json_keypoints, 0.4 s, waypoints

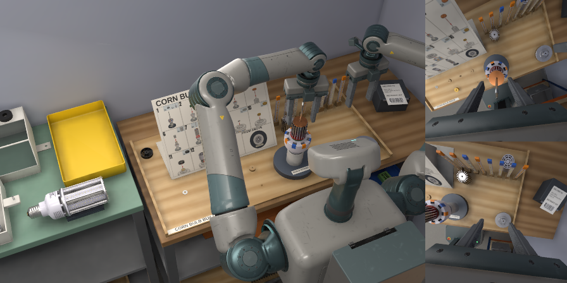R 508 -400 235, 0 0 -100, -1 -100 0, 71. L 488 -160 259, 0 0 -100, -26 -96 0, 68. Base. Camera -465 514 1468, 61 -23 -76, -38 -93 -2
{"right": {"points": [508.9, -400.4, 354.8, 508.9, -354.6, 234.8, 508.1, -445.7, 234.7]}, "left": {"points": [488.4, -160.3, 379.4, 476.8, -202.5, 259.3, 500.0, -117.7, 259.5]}, "base": [0.0, 0.0, 0.000]}

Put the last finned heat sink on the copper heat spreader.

{"right": {"points": [577.3, -318.6, 292.6, 578.1, -273.3, 172.5, 577.3, -364.4, 172.7]}, "left": {"points": [463.5, -58.7, 363.5, 453.7, -94.0, 243.7, 472.6, -24.6, 243.4]}, "base": [0.1, 0.0, 0.000]}
